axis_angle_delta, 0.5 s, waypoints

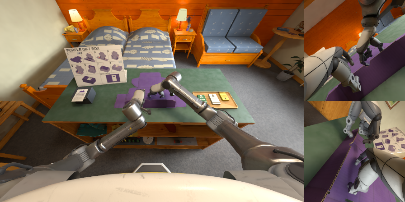R 644 -32 16, 15 -1 -99, 8 100 0, 42, tips 12 11 131, 16 91 132, 7 47 80, -10 44 71. L 589 57 68, 44 -6 -90, -89 11 -44, 24, tips 15 -22 122, 17 -79 123, 7 -47 80, -11 -43 71. Base. Head 0 52. Camera 138 -5 629, 61 0 -79, 0 -100 0

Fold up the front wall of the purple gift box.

right position: -0.1 -0.1 -1.9; rotation: -0.95 0.33 0.02 3.1; gripper: 4.9; thumb: 0.0 0.0 0.0; index: 0.3 1.2 0.0; middle: 0.0 0.0 0.0; ring: 0.0 -0.1 0.0
left position: 3.0 2.0 0.3; rotation: 0.16 0.96 -0.23 8.9; gripper: 2.2; thumb: 0.0 -0.2 0.0; index: 0.0 0.0 0.0; middle: 0.1 0.0 0.0; ring: 0.0 0.0 0.0
base: 0.0 0.0 0.0
